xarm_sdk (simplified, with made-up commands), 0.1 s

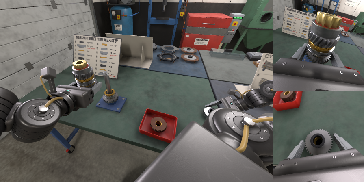R 135 -618 18, 54 46 -71, 64 -77 -1, 97. L 490 -131 259, 62 -74 -26, -77 -64 0, 72. Head -40 41. Camera 116 -55 520, 57 -48 -66, -64 -77 0
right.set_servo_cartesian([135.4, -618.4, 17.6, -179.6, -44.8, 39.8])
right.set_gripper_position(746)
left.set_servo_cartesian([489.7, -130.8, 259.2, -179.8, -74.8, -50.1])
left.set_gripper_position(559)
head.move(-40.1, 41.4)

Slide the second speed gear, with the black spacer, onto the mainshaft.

right.set_servo_cartesian([134.6, -618.1, 18.6, -179.8, -44.9, 40.0])
left.set_servo_cartesian([488.1, -129.9, 263.0, -179.6, -75.2, -50.3])
left.set_gripper_position(481)
